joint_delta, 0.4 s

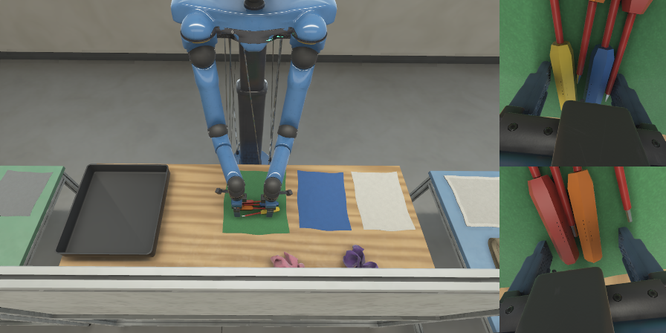R joints -18 18 79 0 -97 -71, 522 -71 15, 0 0 -100, 100 -1 0, 87. L joints -16 18 79 0 -97 -75, 528 88 14, 0 0 -100, -100 1 0, 77. Torso joints 756. Base. Camera 1092 -19 1278, -54 1 -84, 0 100 1

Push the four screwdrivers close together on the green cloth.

R502503497500500498507 L501506492500502499489 B500500500
